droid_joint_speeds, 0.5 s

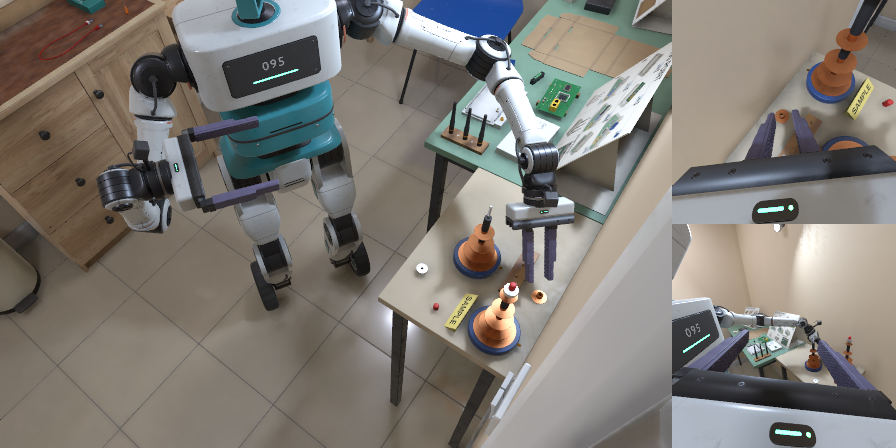R joints 29 23 9 123 -69 88 -13, 368 -91 396, 3 100 -7, 97 -5 -24, 128. L joints 53 57 -58 74 -106 48 -3, 652 398 61, 59 -17 -79, -26 -96 1, 31. Torso joints 392. Base. Camera 1034 -142 1074, -56 14 -82, 36 93 -8

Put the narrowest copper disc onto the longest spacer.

[0.00, 0.00, 0.00, 0.00, 0.00, 0.00, 0.00, 0.00, 0.04, -0.16, 0.00, -0.27, 0.04, -0.03, -0.18, 0.76, 0.000, 0.000, 0.000, 0.000]
